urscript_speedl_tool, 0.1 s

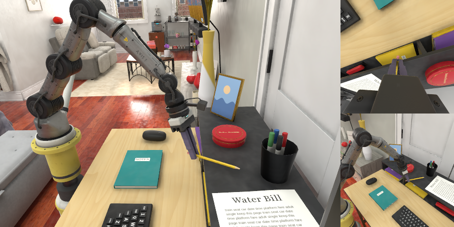R 54 427 590, 29 94 -18, 54 0 84, 6. Camera 562, -2 43 90, 100 5 0

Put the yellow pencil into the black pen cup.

speedl(in_tool([-0.085, 0.010, -0.177, -0.12, -0.12, 0.56]), a=5)
rq_move(255)
